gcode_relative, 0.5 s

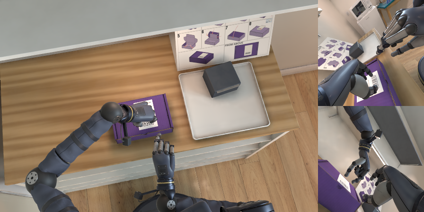R 403 -40 937, 83 -30 -47, 52 8 85, 29, tips 15 17 125, 15 77 125, 6 44 75, -10 40 66, -21 39 60. L 494 -4 907, 0 -1 -100, -8 100 -1, 16, tips 15 -25 124, 15 -68 125, 7 -44 73, -10 -41 65, -22 -39 59. Base. Camera 152 39 2115, 31 -9 -95, -25 -97 1

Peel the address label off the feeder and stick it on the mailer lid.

T1 G91 G1 X-4.4 Y-18.5 Z15.0
T2 G91 G1 X16.5 Y68.6 Z60.9 A-6.8 B-0.7 C5.3 S16.5
